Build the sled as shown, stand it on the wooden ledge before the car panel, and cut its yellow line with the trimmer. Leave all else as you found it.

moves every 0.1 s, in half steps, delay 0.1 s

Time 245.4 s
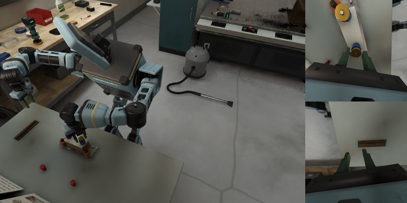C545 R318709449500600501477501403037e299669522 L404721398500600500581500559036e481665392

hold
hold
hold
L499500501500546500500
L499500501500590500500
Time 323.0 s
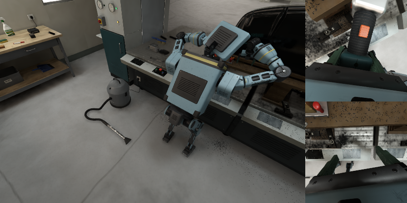C544 R716672553520595524589493455110e734648475 L649685587529596505518500402070e579649639

B500465500
B500466500
B500467500
B500468500
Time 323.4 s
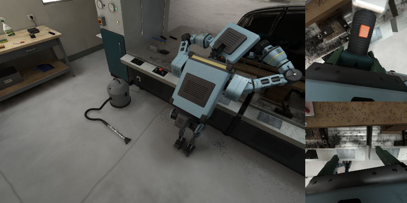C544 R728672543520595524589493455110e746648466 L661685577529596505518500402070e591649629

B500469500
B500470500
B500471500
B500472500
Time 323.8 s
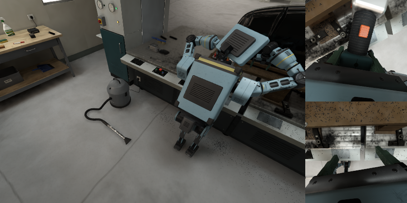C544 R738672535520595524589493455110e757648457 L671685568529596505518500402070e602649621

B500473500
B500475500
B500476500
B500477500
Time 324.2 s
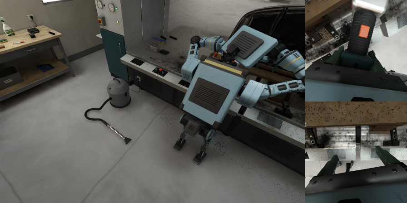C544 R747672527520595524589493455110e766648449 L680685561529596505518500402070e611649613

B500479500
B500480500
B500481500
B500483500
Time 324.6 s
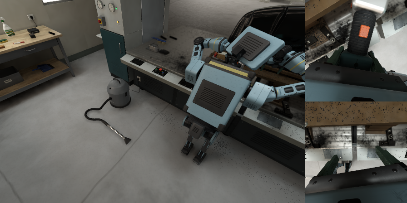C544 R755672521520595524589493455110e773648443 L688685555529596505518500402070e618649607

B500484499
B500486499
B500487500
B500489501
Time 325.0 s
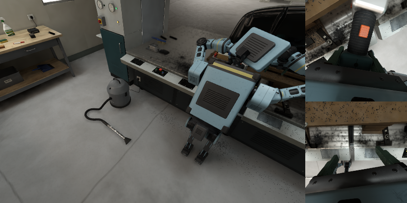C544 R760672517520595524589493455110e779648438 L693685551529596505518500402070e624649602

B500490500
B500492500
B500493500
B500495500
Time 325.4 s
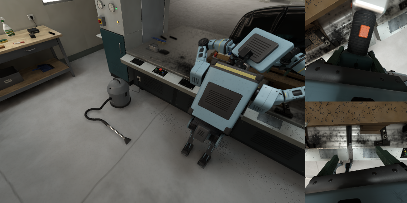C544 R763672514520595524589493455110e782648435 L696685548529596505518500402070e627649599

B500497500
B500498500
hold
hold
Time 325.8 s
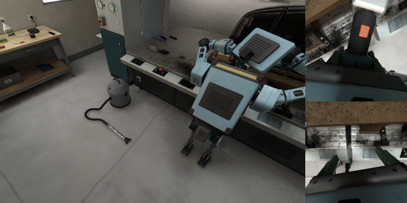C544 R764672513520595524589493455110e784648434 L697685547529596505518500402070e629649598

R484494510494512508460
R468486519490526515460
R461484523486530518460
R461484523486530518460
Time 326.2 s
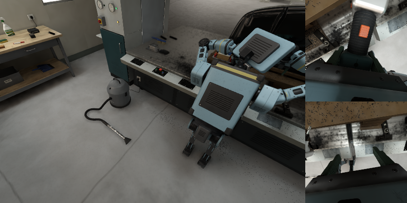C544 R760670516515597517583497444087e783645440 L697685547529596505518500402070e629649598

R461484523486530518460
R461484523488528519466
R461484523488528519500
R461484523486530518500e482478540
